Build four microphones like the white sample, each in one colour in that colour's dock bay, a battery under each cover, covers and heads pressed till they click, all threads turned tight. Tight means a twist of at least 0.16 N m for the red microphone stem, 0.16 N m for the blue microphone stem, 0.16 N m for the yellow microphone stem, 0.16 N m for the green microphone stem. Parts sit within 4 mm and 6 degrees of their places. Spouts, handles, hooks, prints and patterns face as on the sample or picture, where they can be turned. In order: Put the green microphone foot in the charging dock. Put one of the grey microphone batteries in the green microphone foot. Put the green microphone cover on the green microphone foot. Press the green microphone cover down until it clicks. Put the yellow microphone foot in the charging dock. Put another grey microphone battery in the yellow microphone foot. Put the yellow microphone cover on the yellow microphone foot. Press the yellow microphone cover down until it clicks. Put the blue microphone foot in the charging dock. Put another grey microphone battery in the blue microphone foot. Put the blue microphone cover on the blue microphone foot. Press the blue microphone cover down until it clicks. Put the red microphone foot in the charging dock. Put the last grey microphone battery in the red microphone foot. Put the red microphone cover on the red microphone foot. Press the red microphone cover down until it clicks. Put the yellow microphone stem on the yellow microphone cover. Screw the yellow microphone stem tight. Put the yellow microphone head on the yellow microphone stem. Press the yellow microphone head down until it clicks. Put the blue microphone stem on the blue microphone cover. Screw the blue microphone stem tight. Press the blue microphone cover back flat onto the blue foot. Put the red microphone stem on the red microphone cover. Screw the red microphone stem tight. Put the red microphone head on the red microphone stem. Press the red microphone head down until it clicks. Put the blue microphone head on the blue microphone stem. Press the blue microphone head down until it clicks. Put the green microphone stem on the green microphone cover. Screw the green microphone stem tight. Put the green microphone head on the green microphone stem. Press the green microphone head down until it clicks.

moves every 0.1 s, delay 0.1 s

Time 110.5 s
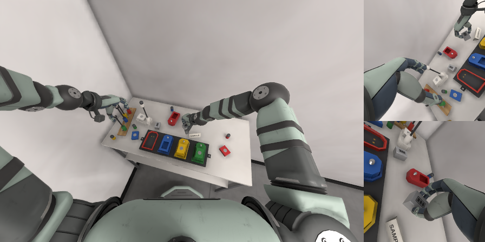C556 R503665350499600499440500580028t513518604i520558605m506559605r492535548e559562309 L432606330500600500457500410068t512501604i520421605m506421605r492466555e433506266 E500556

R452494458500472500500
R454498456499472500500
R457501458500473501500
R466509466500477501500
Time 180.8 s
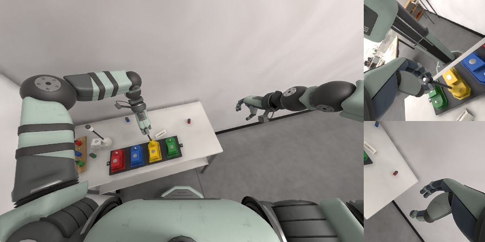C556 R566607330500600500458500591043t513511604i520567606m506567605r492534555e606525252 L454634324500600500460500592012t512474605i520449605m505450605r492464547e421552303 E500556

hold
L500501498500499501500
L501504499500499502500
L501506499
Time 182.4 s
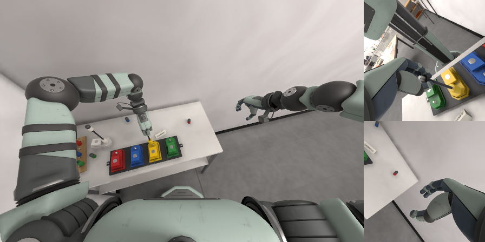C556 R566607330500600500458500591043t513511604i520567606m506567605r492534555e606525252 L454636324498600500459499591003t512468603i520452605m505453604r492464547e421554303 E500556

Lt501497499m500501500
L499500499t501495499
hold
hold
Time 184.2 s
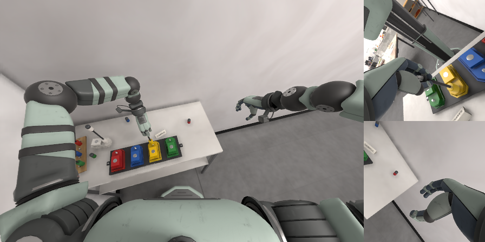C556 R566607330499600500458500591043t513511604i520567606m506567605r492534555e606525253 L453640325502600502459499591000t512467603i520454605m505456603r492464547e418556303 E500556

Lt501494498
L499498499
L499495499
hold
L500497499
hold
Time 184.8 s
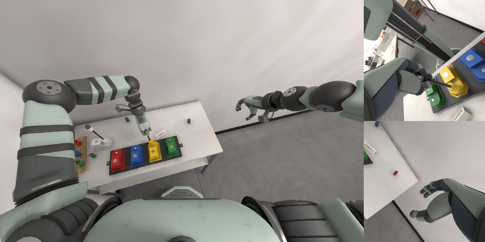C556 R566607330500600500458500591043t513511604i520567606m506567605r492534555e606525252 L453639325502600502459499591000t512467603i520454605m505456603r492464547e418555303 E500556

hold
L500500498499501499500
L501501497498501498500
L501503497
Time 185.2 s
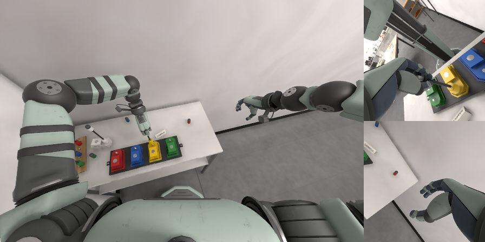C556 R566607330500600500458500591043t513511604i520567606m506567605r492534555e606525252 L453639325503600502460499592000t512467603i520454605m505456603r492464547e418555303 E500556

L500505498
L500506498
L500506498
L500504499i499504499m500503498
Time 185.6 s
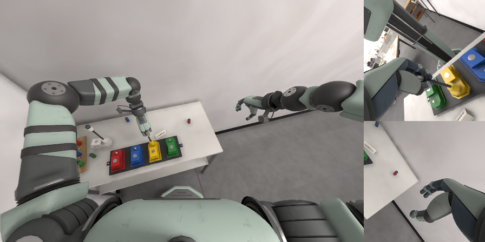C556 R566607330500600500458500591043t513511604i520567606m506567605r492534555e606525252 L453641324504600500460501592000t512467603i520454605m505456603r492464547e419557303 E500556

hold
hold
hold
L499493498
L499488498
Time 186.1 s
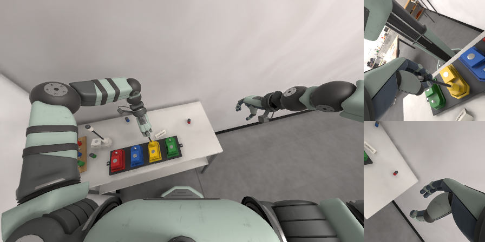C556 R566607330500600500458500591043t513511604i520567606m506567605r492534555e606525252 L454642324504600500460501592000t512467603i520454605m505456603r492464547e419557304 E500556

L500489499
L500494499
hold
L499499498
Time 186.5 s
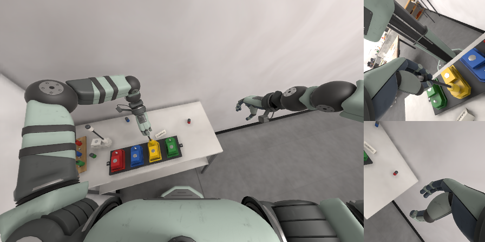C556 R566607330500600500458500591043t513511604i520567606m506567605r492534555e606525252 L454639324504600500460501592000t512467603i520454605m505456603r492464547e419555303 E500556

hold
hold
L499500500
L499501501
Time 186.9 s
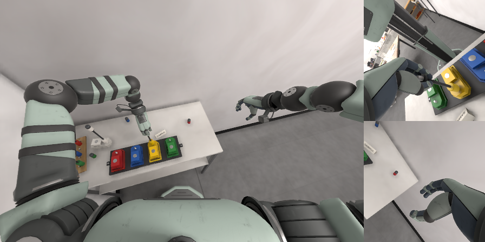C556 R566607330500600500458500591043t513511604i520567606m506567605r492534555e606525252 L453639324504600500460501592000t512467603i520454605m505456602r492464547e419555303 E500556

L499504500
L499506499
L499506499
L499507499500500501500
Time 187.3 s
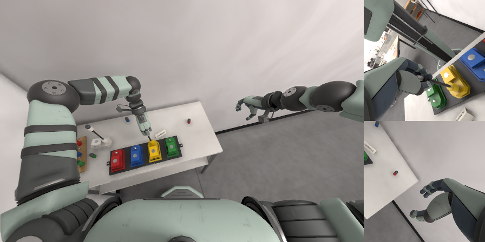C556 R566607330499600500458500591043t513511604i520567606m506567605r492534555e606525252 L453640325504600500460501592000t512467603i520454605m505457602r492464547e419556304 E500556

L499506499
hold
Lt501496499i498505498m500501501
L499503499
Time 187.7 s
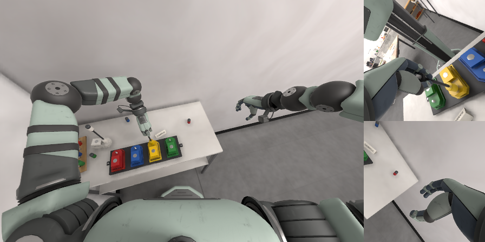C556 R566607330499600500458500591043t513511604i520567606m506567605r492534555e606525253 L453641325503600500460501592000t512466603i520454605m505458601r492464547e420557304 E500556

hold
L499500499t502493498m500499501
L499497499
hold
L499498499
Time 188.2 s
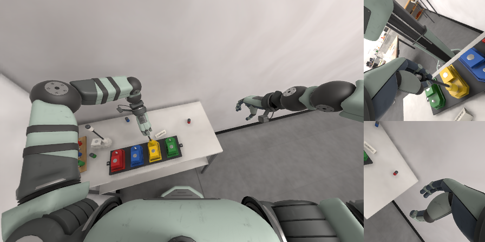C556 R566607330499600500458500591043t513511604i520567606m506567605r492534555e606525253 L453640325503600500460501592000t512465603i520454605m505458603r492464547e420556304 E500556

hold
Lm500501500
L500499498
L502498499
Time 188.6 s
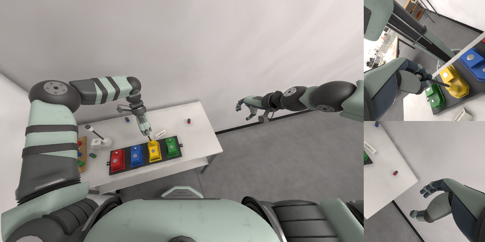C556 R566607330500600500458500591043t513511604i520567606m506567605r492534555e606525252 L453640325503600500460501592000t512465603i520454605m505458603r492464547e420556304 E500556

L504498498500499501500
L504500498
L501502498500500501500
L500504499
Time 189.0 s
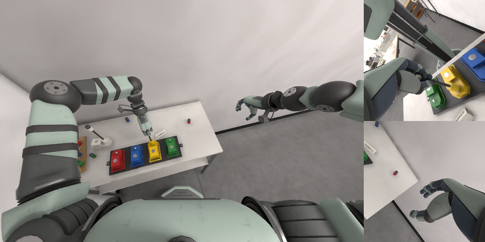C556 R566607330499600500458500591043t513511604i520567606m506567605r492534555e606525252 L455640325502600500460501591000t512465603i520454605m504458603r492464547e420556304 E500556

L499505499
L499506498
L499508498
hold
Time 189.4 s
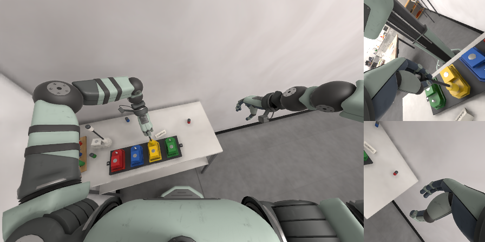C556 R566607330499600500458500591043t513511604i520567606m506567605r492534555e606525253 L455641325501600500460500592000t512465603i520454605m504458603r492464547e421557305 E500556

L498506500
hold
hold
L499500499
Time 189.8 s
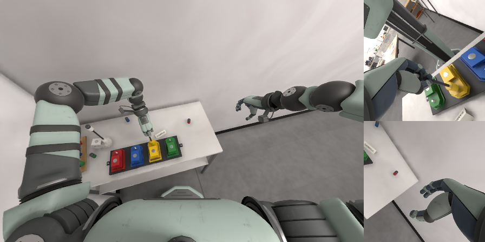C556 R566607331499600500458500591043t513511604i520567606m506567605r492534555e606525253 L454642325502600500460501592000t512464603i520454605m504458602r492464547e421558305 E500556

L499497499
L499497499
hold
Lt501494498
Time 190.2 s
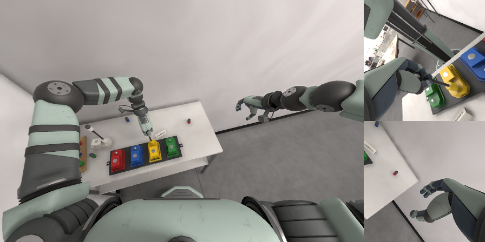C556 R566607330500600500458500591043t513511604i520567606m506567605r492534555e606525252 L455641325501600500460501592000t513465603i520454605m504458603r492464547e421557304 E500556

hold
hold
L499499498500500499500
L498500498499500498500i499506498
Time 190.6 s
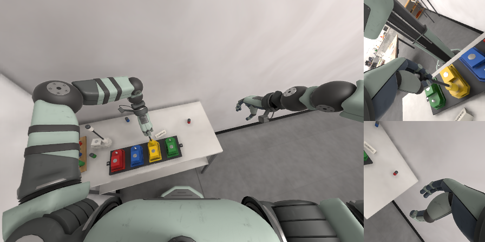C556 R566607330500600500458500591043t513511604i520567606m506567605r492534555e606525252 L454641325501600500460501592000t512464603i520454605m504458603r492464547e421557304 E500556

L497501497499500497500
L498502497499500498500
L499502497499500499500
L499503498
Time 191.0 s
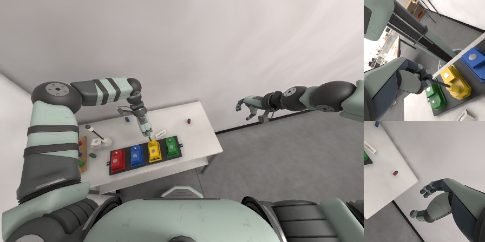C556 R566607330500600500458500591043t513511604i520567606m506567605r492534555e606525252 L454642324504600499460503592000t512464603i520455605m504458603r492464547e420558304 E500556

L499505499
L499506499
hold
hold
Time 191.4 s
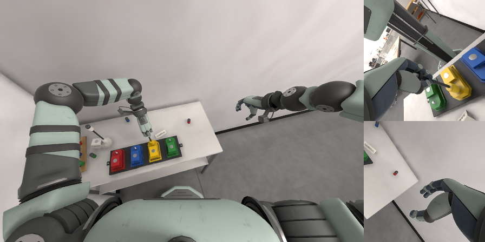C556 R566607330499600500458500591043t513511604i520567606m506567605r492534555e606525253 L454642324504600498460504592000t512464603i520455605m504458603r492464547e420558305 E500556

hold
L499500499499500502500
L500497499497500503500
L501497497495500502500
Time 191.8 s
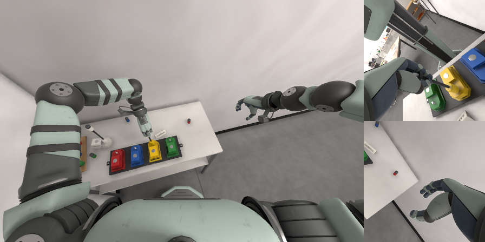C556 R566607330500600500458500591043t513511604i520567606m506567605r492534555e606525253 L454642324503600497460504591000t512464603i520455605m504458603r492464547e421558305 E500556

L501496495493500500500
L500496495494500498500
L500497495495500498500
L500498496497500499500t502494498m500502500
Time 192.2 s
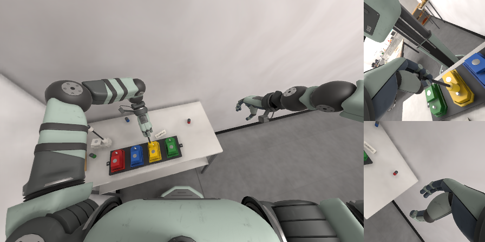C556 R566607330499600500458500591043t513511604i520567606m506567605r492534555e606525252 L454641323503599489460512591000t512464603i520456605m504458603r492464547e425558306 E500556

Lm500501500
Lt501494498
hold
hold
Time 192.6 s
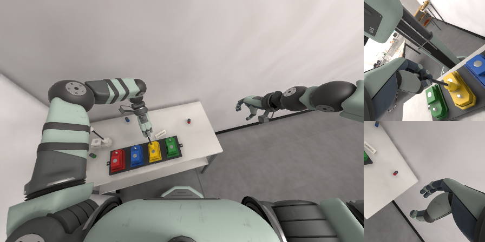C556 R566607330499600500458500591043t513511604i520567606m506567605r492534555e606525252 L454641322504599487460514591000t512464603i520456605m504458603r492464547e427558306 E500556

Lm500502499
L499499499501500500500
L498499501504500500500
L498498502506500501500
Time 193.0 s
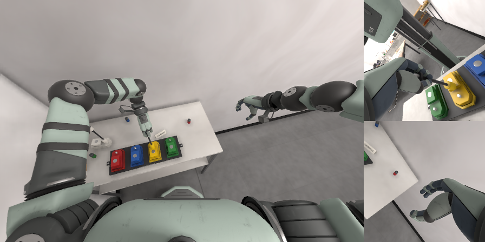C556 R566607330499600500458500591043t513511604i520567606m506567605r492534555e606525252 L454641323503599488460513591000t512464603i520456605m504458603r492464547e427558306 E500556

L497498502507500501500
L498499503507500501500
L498501502506500500500
L499501501
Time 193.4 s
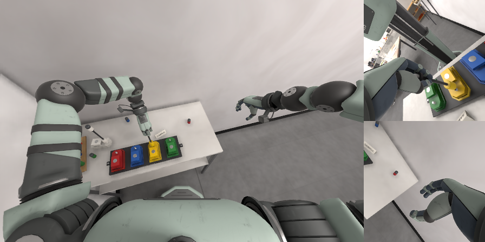C556 R566607330500600500458500591043t513511604i520567606m506567605r492534555e606525252 L454641325502600498460503592000t512464603i520456605m504458603r492464547e422557305 E500556

L499501500501500500500
L500500499
hold
hold
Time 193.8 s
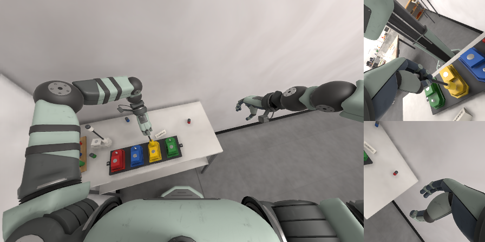C556 R566607330499600500458500591043t513511604i520567606m506567605r492534555e606525252 L454641325502600499460502592000t512464603i520456605m504458603r492464547e421557304 E500556

L500500498502500501500
L500501498503500502500
L499502498
L499503498
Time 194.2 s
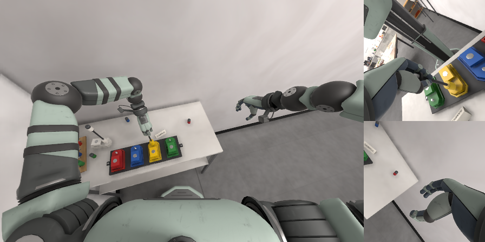C556 R566607330500600500458500591043t513511604i520567606m506567605r492534555e606525252 L454641325501600502460499592000t512464603i520456605m504458603r492464547e420557304 E500556

L499504499
L500504499
L500504499
L500505498
